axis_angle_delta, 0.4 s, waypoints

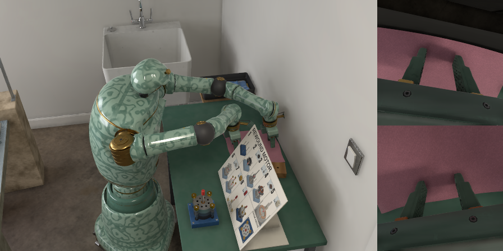R 518 136 19, 13 5 -99, 32 -95 0, 45. L 690 192 20, 15 5 -99, 31 -95 0, 42. Base. Camera 601 -1318 1335, -16 76 -63, 98 19 -2

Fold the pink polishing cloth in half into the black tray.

right position: 0.1 0.0 -0.4
left position: 0.1 0.0 -0.6; rotation: -0.93 -0.24 0.30 0.1; gripper: 4.2
base: 0.0 0.0 0.0
